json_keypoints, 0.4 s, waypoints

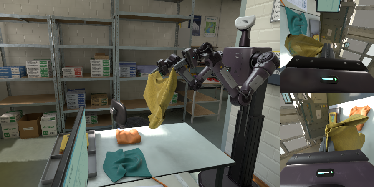R 709 -139 486, 85 4 -52, -52 -2 -85, 4. L 673 167 570, 88 4 -47, 47 2 88, 0. Base. Camera 1134 1093 662, -26 -94 -24, -97 26 2
{"right": {"points": [606.6, -143.5, 548.8, 715.1, -138.7, 496.3, 702.3, -139.3, 475.6]}, "left": {"points": [566.6, 162.4, 626.4, 677.3, 166.9, 579.2, 667.8, 166.5, 561.2]}, "base": [0.0, 0.0, 0.000]}

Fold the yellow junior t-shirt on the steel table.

{"right": {"points": [662.3, -139.8, 550.2, 771.3, -132.2, 499.8, 761.5, -132.9, 482.4]}, "left": {"points": [613.5, 174.5, 620.7, 725.7, 181.6, 577.6, 716.7, 181.0, 559.0]}, "base": [0.0, 0.1, 0.001]}
